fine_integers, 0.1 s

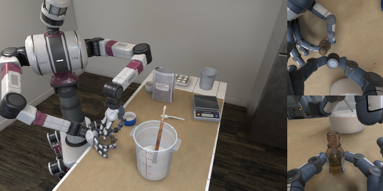R 552 169 35, 64 76 -14, 76 -64 0, 25, tips 0 -22 144, 23 78 145, 0 21 145, -23 78 145. L 550 199 120, 0 0 -100, -23 97 0, 16, tips 0 14 144, 23 -78 145, 0 -20 146, -23 -78 145. Camera 1355 15 874, -77 32 -56, 38 93 1
55192,16882,3535,-18414,-8539,-15936,2495,0,-2193,14448,2303,7805,14471,0,2073,14536,-2303,7805,14471,54978,19906,12045,3592,-31203,-51,1643,0,1433,14423,2303,-7775,14485,0,-1980,14603,-2303,-7788,14466

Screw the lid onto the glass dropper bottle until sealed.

55177,16881,3535,-18409,-8544,-15937,1023,0,161,13455,2303,7861,14451,0,-1195,12954,-2303,7861,14451,55537,17886,11231,5118,-30975,-61,144,0,-783,13294,2303,-7743,14499,0,1538,12744,-2303,-7796,14458
